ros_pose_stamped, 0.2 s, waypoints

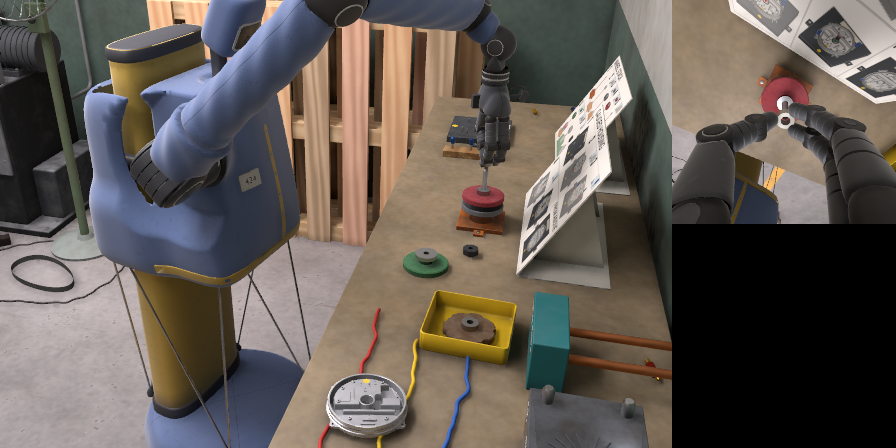R 651 219 176, 0 0 -100, 61 -79 0, 12, tips 0 -19 175, 15 15 177, -15 16 177. Base. Camera 1079 -1311 820, -42 77 -47, 88 48 -1
pose: {position: {x: 0.6512, y: 0.2187, z: 0.1763}, orientation: {x: -0.946, y: -0.323, z: 0.000, w: 0.002}}
gripper: {position: 0.0120}
thumb: {thumb_x: 0.0000, thumb_y: -0.0192, thumb_z: 0.1750}
index: {index_x: 0.0152, index_y: 0.0146, index_z: 0.1766}
middle: {middle_x: -0.0152, middle_y: 0.0160, middle_z: 0.1771}
base: {forward: 0.0000, left: 0.0000, turn_left: 0.000}

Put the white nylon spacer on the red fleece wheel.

pose: {position: {x: 0.6517, y: 0.2185, z: 0.1704}, orientation: {x: -0.946, y: -0.323, z: 0.000, w: 0.002}}
gripper: {position: 0.0000}
thumb: {thumb_x: 0.0000, thumb_y: -0.0121, thumb_z: 0.1726}
index: {index_x: 0.0152, index_y: 0.0100, index_z: 0.1751}
middle: {middle_x: -0.0152, middle_y: 0.0087, middle_z: 0.1740}
